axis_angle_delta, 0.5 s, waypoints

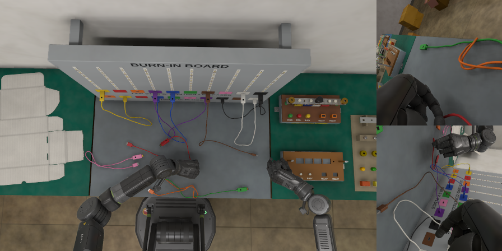R 409 -424 163, 81 0 -59, 0 100 0, 16, tips 15 25 124, 15 69 125, 6 43 74, -10 40 66, -21 39 59. L 381 -84 34, 31 -15 -94, 42 91 0, 0, tips 17 -41 108, 19 -52 109, 7 -45 63, -10 -43 56, -22 -42 51. Base. Camera 402 -62 1275, 13 -1 -99, 1 -100 1

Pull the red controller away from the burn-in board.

right position: 0.0 0.0 0.0; thumb: 0.0 0.0 0.0; index: 0.0 0.0 0.0; middle: 0.0 0.0 0.0; ring: 0.0 0.0 0.0; little: 0.0 0.0 -0.1
left position: -0.3 -0.6 -0.8; rotation: -0.76 -0.59 0.28 0.1; thumb: 0.1 -1.0 -0.6; index: 0.2 0.9 -0.6; middle: 0.0 -0.1 0.0; ring: 0.0 0.0 0.0; little: 0.0 0.0 -0.1
base: 0.0 0.0 0.0
